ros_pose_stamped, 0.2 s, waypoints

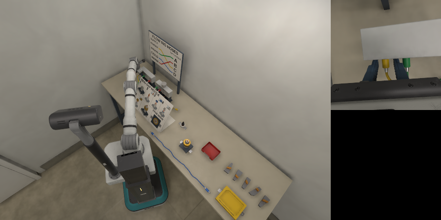R 850 -190 957, 25 -22 -94, -88 -45 -12, 33. Base. Camera -489 -99 2195, 55 -15 -82, -25 -97 1
pose: {position: {x: 0.8499, y: -0.1904, z: 0.9575}, orientation: {x: 0.836, y: -0.523, z: 0.165, w: 0.029}}
gripper: {position: 0.0333}
base: {forward: 0.0000, left: 0.0000, turn_left: 0.000}

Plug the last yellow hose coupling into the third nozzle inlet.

pose: {position: {x: 0.8502, y: -0.1901, z: 0.9573}, orientation: {x: 0.836, y: -0.523, z: 0.165, w: 0.030}}
gripper: {position: 0.0355}
base: {forward: 0.0002, left: 0.0000, turn_left: 0.000}
